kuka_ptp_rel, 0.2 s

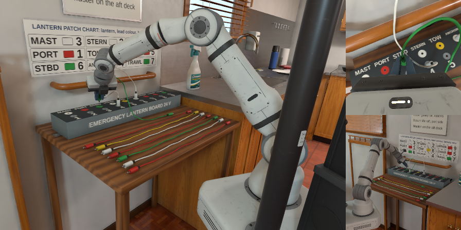R joints -46 36 79 -40 38 63, 629 466 116, 64 9 -77, 15 -99 1, 13. Torso joints 382. Base. Camera -376 521 392, 87 -35 -33, -35 -93 6

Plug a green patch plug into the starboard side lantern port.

PTP_REL {A1 0.04, A2 0.16, A3 0.35, A4 -0.01, A5 -0.43, A6 0.28}
GRIP(6.3)
